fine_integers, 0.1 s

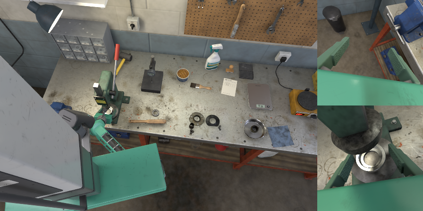R 583 -41 62, 76 -29 -57, -36 -93 0, 90. L 376 381 115, 61 43 -67, 57 -82 0, 104. Base. Camera -191 -256 1553, 44 -9 -90, -22 -97 -2
58273,-4055,6196,26054,-4838,13544,9021,37622,38136,11497,-25408,-7985,-11361,10400,0,0,0

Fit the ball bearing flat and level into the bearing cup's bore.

57824,-3814,6696,26053,-4836,13546,9021,37621,38137,11496,-25408,-7985,-11359,10400,13,-15,-1
